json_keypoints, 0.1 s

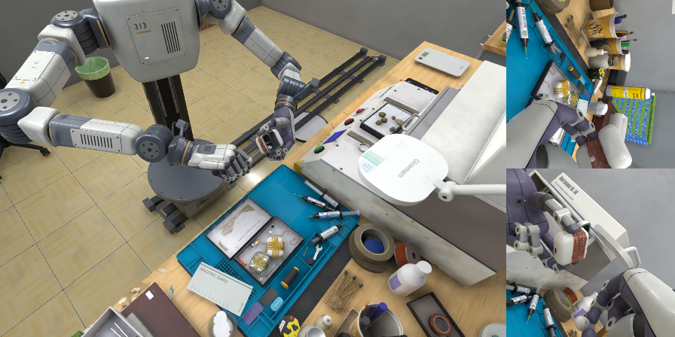R 671 22 181, 46 40 -79, 36 73 58, 0, tips 18 35 106, 20 54 108, 6 45 63, -10 42 56, -22 42 51. L 629 112 221, 30 -93 22, -75 -9 65, 41, tips 15 -18 124, 24 -74 125, 6 -75 125, -10 -43 56, -22 -42 51. Camera 1043 -158 731, -55 31 -78, 47 88 1
{"right": {"points": [615.9, -26.4, 275.5, 667.8, 14.3, 174.7, 675.1, 28.8, 186.3], "thumb": [17.7, 34.5, 106.1], "index": [19.6, 53.9, 107.6], "middle": [6.2, 44.7, 63.0], "ring": [-10.5, 42.1, 56.2], "little": [-22.0, 41.9, 50.8]}, "left": {"points": [593.0, 223.5, 194.8, 605.8, 109.1, 240.6, 651.9, 114.7, 200.9], "thumb": [14.7, -18.1, 124.4], "index": [24.1, -74.0, 125.5], "middle": [6.4, -74.6, 124.8], "ring": [-10.3, -43.1, 56.1], "little": [-22.1, -42.2, 50.8]}}

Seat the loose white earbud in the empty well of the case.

{"right": {"points": [604.6, -22.7, 299.8, 662.1, 30.4, 208.4, 665.7, 45.2, 221.4], "thumb": [18.2, 36.5, 104.4], "index": [20.2, 49.4, 105.2], "middle": [6.2, 44.8, 63.0], "ring": [-10.7, 42.3, 56.1], "little": [-21.4, 41.1, 51.2]}, "left": {"points": [592.9, 223.5, 194.6, 611.3, 109.9, 235.8, 646.3, 114.1, 205.6], "thumb": [16.9, -46.2, 117.0], "index": [22.7, -58.5, 122.1], "middle": [5.9, -61.0, 120.8], "ring": [-10.7, -42.6, 56.0], "little": [-21.4, -41.3, 51.2]}}
